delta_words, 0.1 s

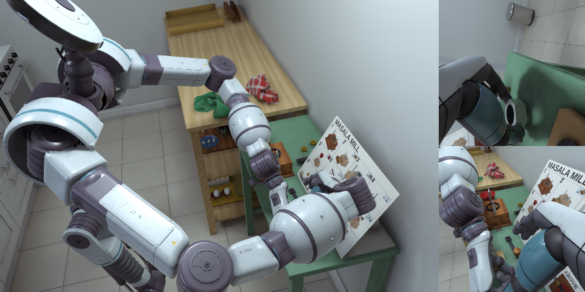R 178 920 826, -53 82 20, 36 0 93, 119, tips 21 -14 152, 30 130 154, 6 130 154. L 169 1079 838, 64 76 -12, 18 0 98, 24, tips 22 -28 153, 22 -90 154, 9 -54 84. Base. Camera 1111, -7 63 77, 99 11 0

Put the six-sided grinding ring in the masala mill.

R left 1 up 1t500500500i500500500m500500500 L left 29 up 38 away 13 ccw 6 close 15t502476494i503525494m500500497 B500500500
